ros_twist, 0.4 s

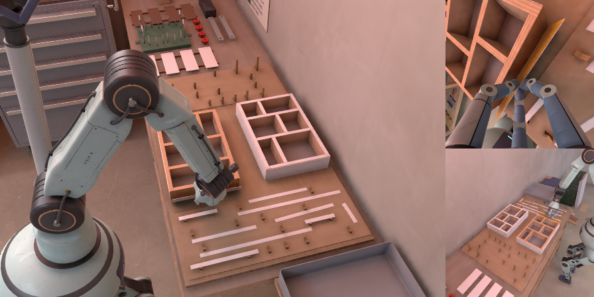R 348 99 58, 2 50 -86, -3 -86 -50, 0, tips 0 -9 147, 7 3 147, -7 3 147. Base. Camera 197 -683 1079, 17 67 -72, 97 -25 0

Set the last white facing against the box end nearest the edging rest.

twist: {linear: {x: 0.000, y: 0.001, z: -0.006}, angular: {x: 0.00, y: 0.00, z: 0.00}}
gripper: {position: 0.000}
thumb: {thumb_x: 0.000, thumb_y: 0.000, thumb_z: 0.000}
index: {index_x: 0.000, index_y: 0.000, index_z: 0.000}
middle: {middle_x: 0.000, middle_y: 0.000, middle_z: 0.000}
cmd_vel: {linear: {x: 0.000, y: 0.000}, angular: {z: 0.000}}
